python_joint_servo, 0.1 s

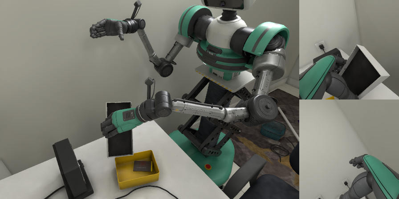R joints 36 8 5 126 30 -62 63, 582 -161 427, 59 79 -16, 80 -53 28, 96, tips 15 -12 123, 21 106 124, 4 106 125, -13 107 122, -28 104 102. L joints 66 32 -48 76 69 -52 16, 674 86 166, 3 -45 -89, -94 29 -17, 96, tips 15 13 123, 21 -105 125, 4 -96 126, -13 -96 122, -27 -93 108. Torso joints 216. Camera 862 578 667, -44 -67 -59, -84 54 1
right.servo_j([0.622, 0.135, 0.086, 2.199, 0.517, -1.081, 1.091])
right.gripper.move(0.096)
right.move_thumb(0.015, -0.012, 0.123)
right.move_index(0.021, 0.106, 0.124)
right.move_middle(0.004, 0.106, 0.125)
right.move_ring(-0.013, 0.107, 0.122)
right.move_little(-0.028, 0.104, 0.102)
left.servo_j([1.155, 0.560, -0.844, 1.333, 1.212, -0.904, 0.284])
left.gripper.move(0.096)
left.move_thumb(0.015, 0.013, 0.123)
left.move_index(0.021, -0.105, 0.125)
left.move_middle(0.004, -0.096, 0.126)
left.move_ring(-0.013, -0.096, 0.122)
left.move_little(-0.027, -0.093, 0.108)
torso.move(0.216)

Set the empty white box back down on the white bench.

left.servo_j([1.163, 0.551, -0.865, 1.336, 1.235, -0.913, 0.129])
left.gripper.move(0.083)
left.move_thumb(0.014, -0.004, 0.127)
left.move_index(0.021, -0.098, 0.127)
left.move_middle(0.004, -0.090, 0.125)
left.move_ring(-0.012, -0.095, 0.122)
left.move_little(-0.027, -0.094, 0.107)
